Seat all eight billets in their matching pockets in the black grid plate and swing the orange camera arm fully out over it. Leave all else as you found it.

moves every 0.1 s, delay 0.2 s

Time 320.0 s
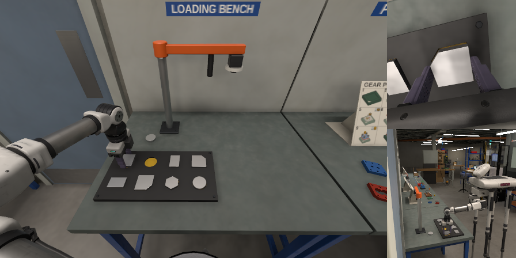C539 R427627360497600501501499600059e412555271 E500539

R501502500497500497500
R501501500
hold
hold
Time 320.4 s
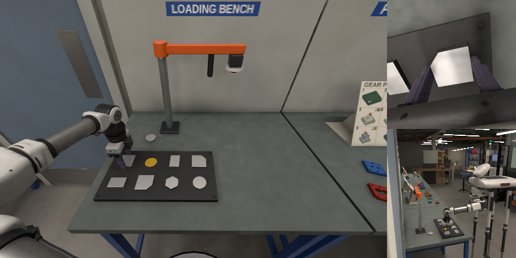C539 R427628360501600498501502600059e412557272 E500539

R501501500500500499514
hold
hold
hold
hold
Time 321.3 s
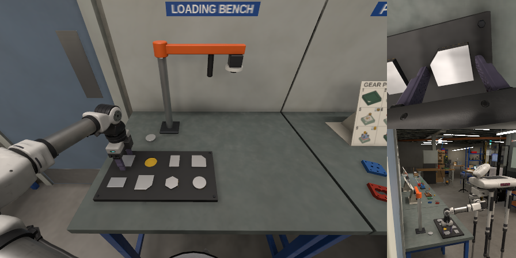C539 R428628360501600498501502600073e412557272 E500539

R508478519
R514485532500500501495
R517490540
R519494544
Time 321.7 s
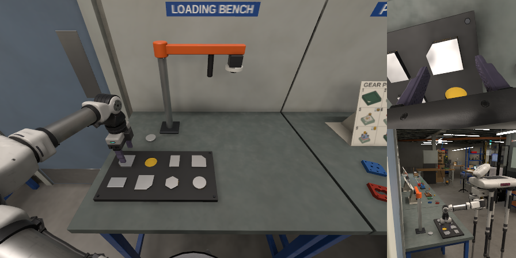C539 R429620365501600499501501600073e414553275 E500539

R519498546501500500500
R519502547
R519506546502500501500
R518507541
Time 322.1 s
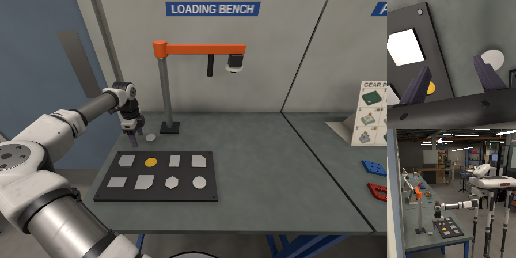C539 R437618383501600499501501600068e421554292 E500539

R514507532
R508505520
R503503509
hold
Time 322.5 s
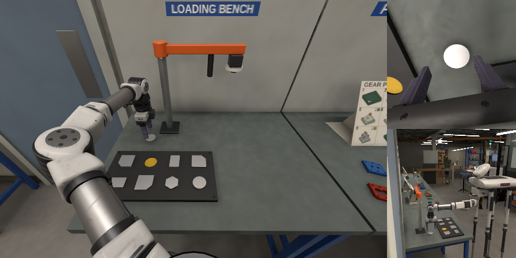C539 R444620398501600499501501600068e432558308 E500539

hold
R500512500
R500524500
R500528500
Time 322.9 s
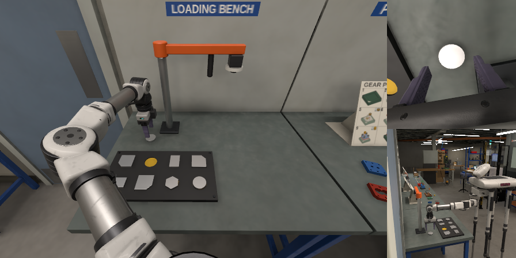C539 R444621399500600500501500600068e433559310 E500539

R499522500
R499512500
R500505499
hold
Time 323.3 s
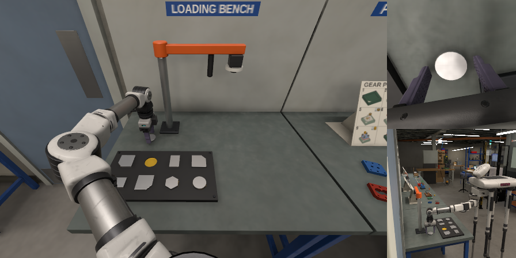C539 R444631399500600500501500600068e432564310 E500539

R500500500500500500472
hold
hold
hold
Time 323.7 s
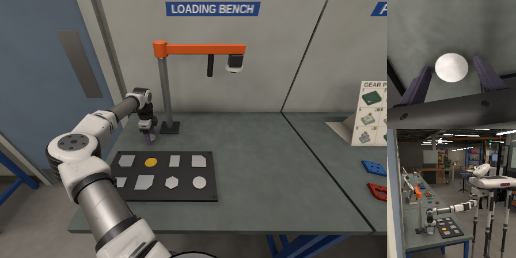C539 R444631399500600500501500600068e432564310 E500539

hold
hold
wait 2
R500488500
R501477498
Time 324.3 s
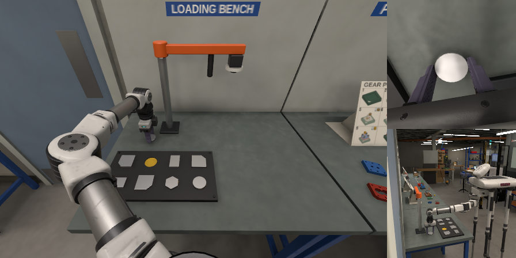C539 R444631399500600500501500600050e432564310 E500539

R503471490
R506474479
R509478467499500500500
R512484458
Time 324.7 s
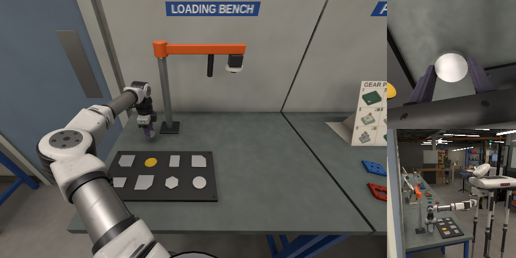C539 R445623397500600500501500600050e432560308 E500539

R513492453e479487464
R514498451498500500500e481491465
R514505451
R514509453
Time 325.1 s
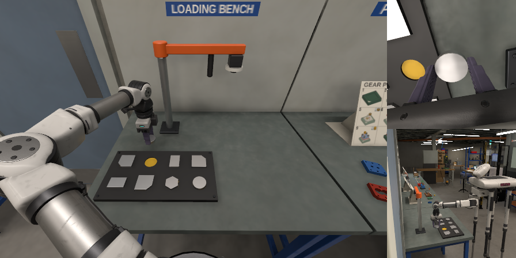C539 R450617380499600500501500600050e424553295 E500539

R511509462498500499500
R508507473
R505505485
hold
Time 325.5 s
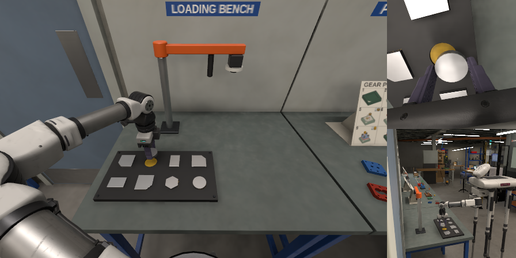C539 R455620362499600498501502600050e418550283 E500539

hold
hold
R495509500502501505500
R490517500504501508500
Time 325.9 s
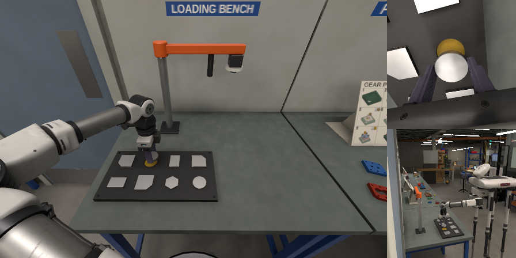C539 R455621360500600497501503600050e417550280 E500539

R492517500503500507500
R497511500
R501506500
R502503499500500499500
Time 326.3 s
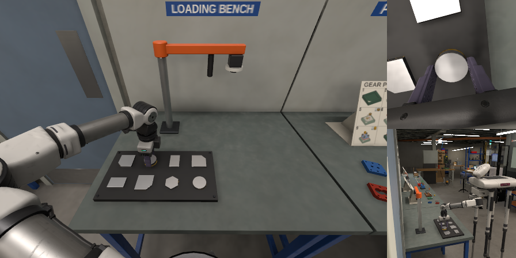C539 R453627360491600500501500600050e417549280 E500539

R501502499499500496500
R501503500499500493500
R501502500499500494500
hold
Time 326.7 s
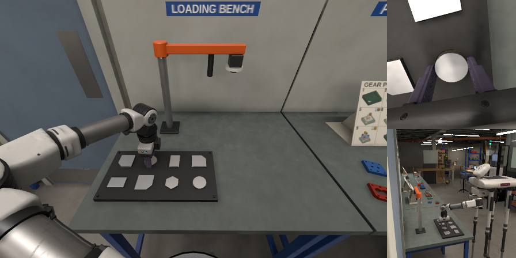C539 R453628360495600500501500600050e417551280 E500539

R501501500
hold
R501501500500500500514
hold
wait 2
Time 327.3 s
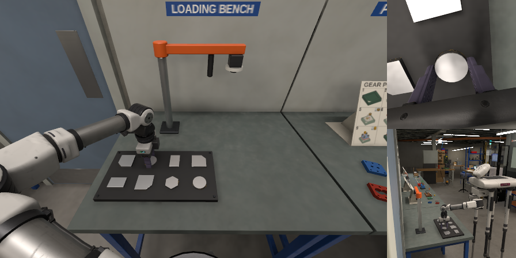C539 R453628360498600499501501600050e416553280 E500539

R500499500
R500489500
R500477501499502501500
R504467505500508505500e506488505
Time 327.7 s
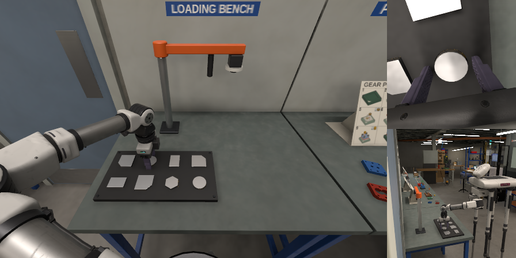C539 R453628360498600500501501600064e416553280 E500539

R509462511501516510492e508491512
R514458517502522514500e511494520
R516454522503526516500e514492523
R519453527505527517500e517487523
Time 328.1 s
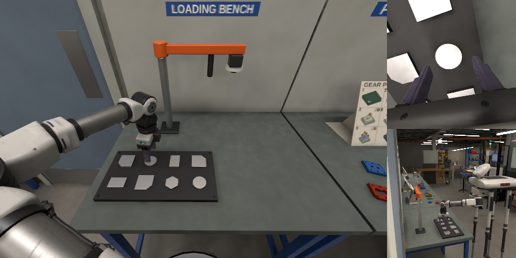C539 R455616362492600501512500599064e418548282 E500539

R521454530507527516500e517491523
R524456532509526515500e517491521
R526458533510525513500e517489518
R529459534510524512500e515495519
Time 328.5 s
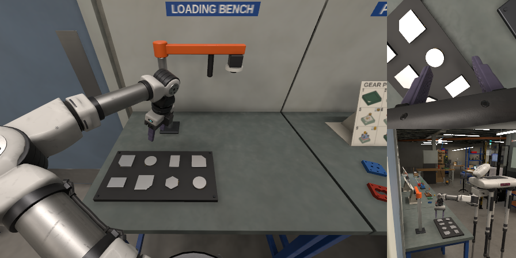C539 R462597372472595515548501588064e425545291 E500539

R531460534511524511500e515498519
R534463534512523510500e513503519
R536463533512523508500e513505519
R538464532512523507500e513504517
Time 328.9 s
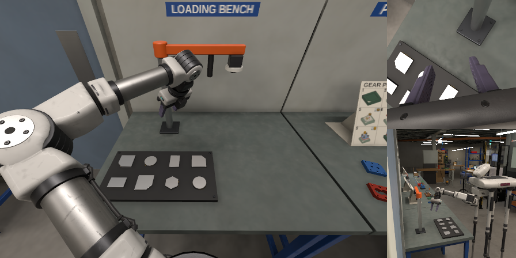C539 R474580385465585539575501566056e431542299 E500539

R540465531513522506500e513510519
R543466529513521505500e513509518
R544467527513521504500e513504515
R546466525513521503500
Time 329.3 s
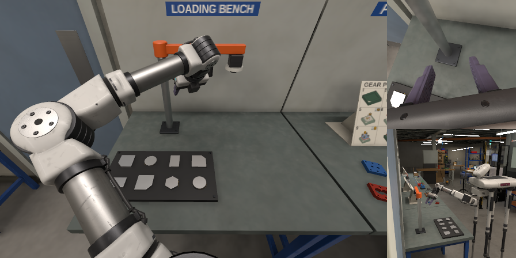C539 R490565399473573563592501538056e437544307 E500539

R546468522513520502500
R539474517511517501500
R529481512508513500500
R515490506505507499500
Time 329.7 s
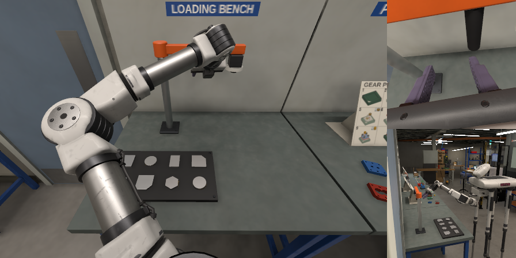C539 R508551409491559580599501510056e443545313 E500539

hold
hold
hold
R499508512500500500490
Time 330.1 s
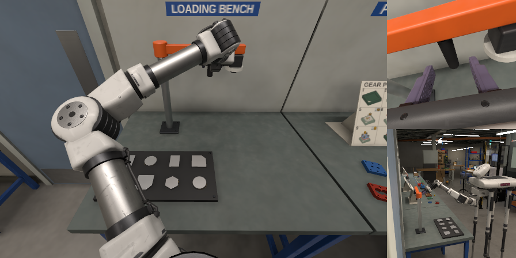C539 R516546412501552585600500499056e445545314 E500539

R499516524500500500486
R499519529
R500515525500500500482
R500510517
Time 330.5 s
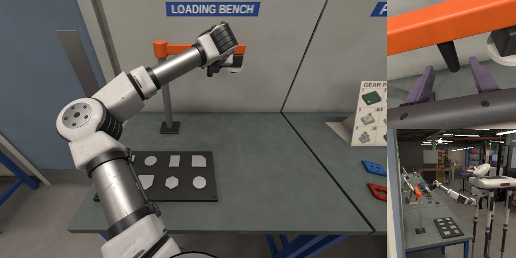C539 R516549417501552585600500499056e446547316 E500539

R500506510
hold
hold
hold
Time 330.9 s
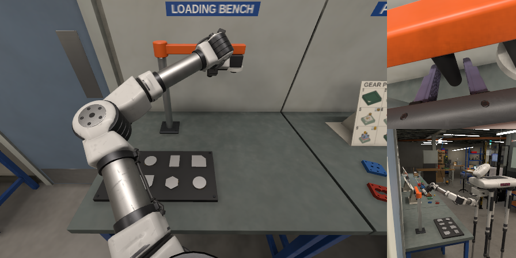C539 R516554424501552585600500499038e449550319 E500539

R500500500500500500475
hold
hold
hold
hold
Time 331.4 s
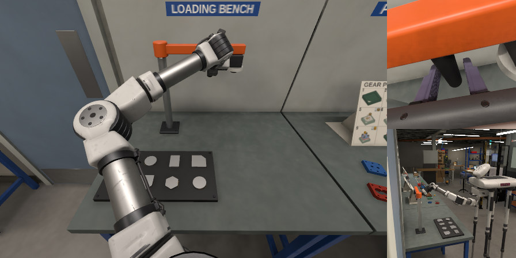C539 R516554425501552585600500499036e449550319 E500539

hold
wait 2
R501500493500504501500
R501500485500509501500
R500501475499514501500
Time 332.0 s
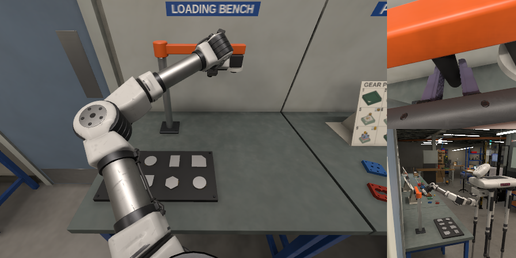C539 R516554425501552585600499499024e449550319 E500539

R498501468499517501500
R496501466499519501500
R494501467500519501500
R492502469500518501500
